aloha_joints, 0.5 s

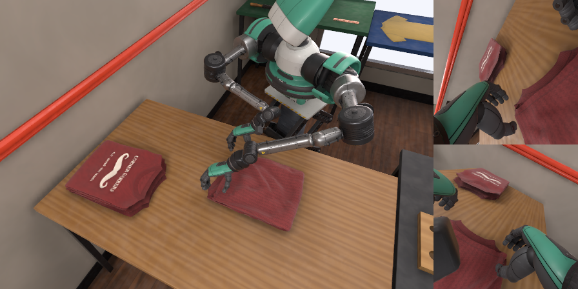R joints 96 0 -99 98 61 -112 161, 435 73 873, 22 12 -97, 48 -87 0, 43, tips 15 19 124, 21 77 126, 4 78 125, -12 78 122, -27 79 109. L joints 114 46 -121 93 89 -28 -18, 623 160 871, 32 17 -93, -49 87 0, 49, tips 15 -15 124, 21 -79 125, 4 -79 125, -12 -80 121, -28 -82 110. Torso joints 213. Base. Camera 959 629 1746, -40 -54 -74, -79 62 -3
[1.984, 0.799, -2.106, 1.622, 1.551, -0.491, -0.312, 0.51, 0.015, -0.015, 0.124, 0.021, -0.079, 0.125, 0.004, -0.079, 0.125, -0.012, -0.080, 0.121, -0.028, -0.082, 0.110, 1.683, -0.006, -1.727, 1.703, 1.058, -1.957, 2.810, 0.45, 0.015, 0.019, 0.124, 0.021, 0.077, 0.126, 0.004, 0.078, 0.125, -0.012, 0.078, 0.122, -0.027, 0.079, 0.109, 0.213, 0.000, 0.000, 0.000]

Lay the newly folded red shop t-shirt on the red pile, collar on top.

[1.945, 0.756, -2.106, 1.582, 1.522, -0.463, -0.283, 0.51, 0.015, -0.015, 0.124, 0.021, -0.079, 0.125, 0.004, -0.079, 0.125, -0.012, -0.080, 0.121, -0.028, -0.082, 0.110, 1.674, 0.016, -1.766, 1.710, 1.042, -1.919, 2.818, 0.46, 0.015, 0.017, 0.124, 0.021, 0.076, 0.126, 0.004, 0.077, 0.125, -0.012, 0.077, 0.122, -0.027, 0.078, 0.109, 0.212, 0.000, 0.000, 0.000]
